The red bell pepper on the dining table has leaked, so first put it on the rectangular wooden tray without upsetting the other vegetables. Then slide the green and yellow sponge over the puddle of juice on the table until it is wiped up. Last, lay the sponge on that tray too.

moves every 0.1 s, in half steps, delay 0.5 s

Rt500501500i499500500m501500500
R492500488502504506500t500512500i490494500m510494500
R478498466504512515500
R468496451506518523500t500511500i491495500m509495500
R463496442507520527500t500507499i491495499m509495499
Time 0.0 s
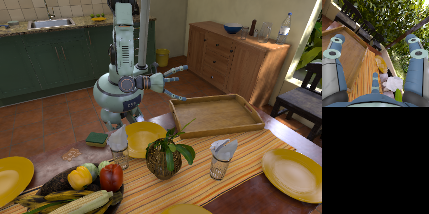C535 R524606450598507519520470407142t500418647i571541647m429541647e461523477

R462496438508522529500t500506500i491495500m509495500
R462494436506522529500t500505500i491495500m509495500
R462494436506522529500t500506500i496498500m504498500
R462494436508524529500i501500500m500500499
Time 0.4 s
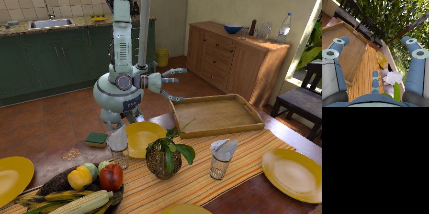C535 R521606445598514514517473405126t500429647i562535647m438535647e459522478

R462494438508524529500t500505501i489493500m511493500
R462492436506522529500t500501500i499499500m501499500
R464492435506522529500i498499500m503498500
R466492435508522531500t500501500i504502500m496502500
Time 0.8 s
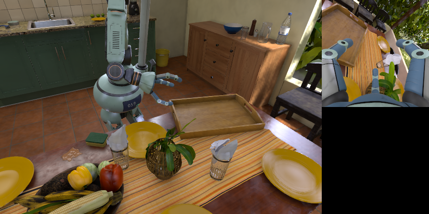C535 R512606430594535500507481402107t500436647i552530647m448530647e455517486

R466492437508522529500t500502500
R466492435506524529500
R466490435506524529500m499501500
R468488434506522529500
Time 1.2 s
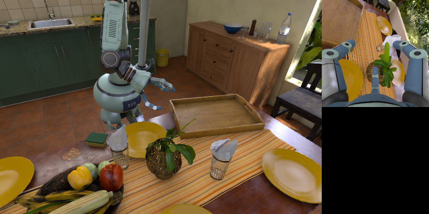C535 R503605416583555488494487401096t500441647i547527647m453527647e454515491

R467488432508522529500
R467490432508524529500
R468498434506524529500
R466508437506522529500
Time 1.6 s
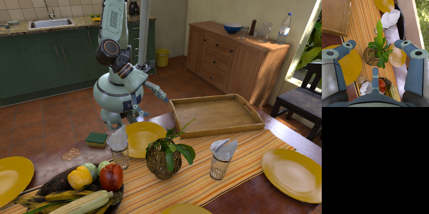C535 R495604401565573479480490403099t500442647i550528647m450528647e454514491

R465518439506522529500
R466530443506524529500
R468542451508522529500
R467550455508522529500
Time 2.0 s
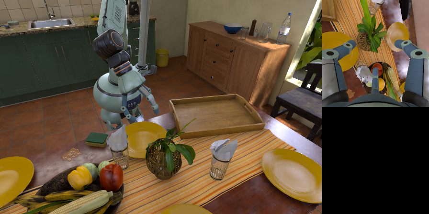C535 R486602385540588474464489407099t500442647i550528647m450529647e455518483

R470556458506522529500
R472562464506522531500
R473566470506520531500
R474568472506520529500
